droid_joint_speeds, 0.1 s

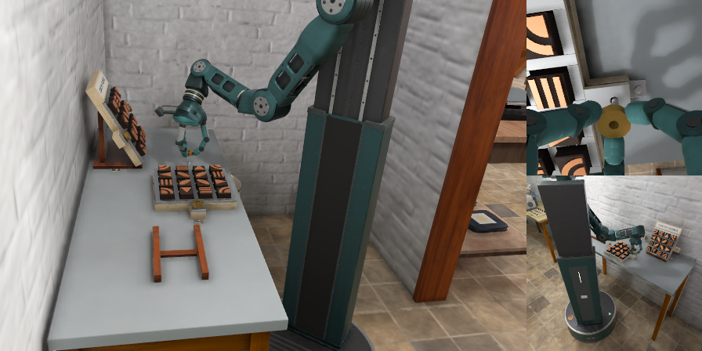R joints 99 26 79 42 -110 89, 81 -430 76, 0 0 -100, -100 -9 0, 24, tips 0 -21 151, 17 10 151, -17 10 151. Torso joints 733. Base. Camera 1215 411 637, -81 -41 -41, -49 87 9

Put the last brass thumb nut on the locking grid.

[0.00, -0.03, -0.17, -0.04, 0.15, -0.14, 0.94, 0.000, 0.000, 0.000, 0.000, 0.000, 0.000, 0.000, 0.000, 0.000, 0.000, 0.000, 0.000, 0.00]
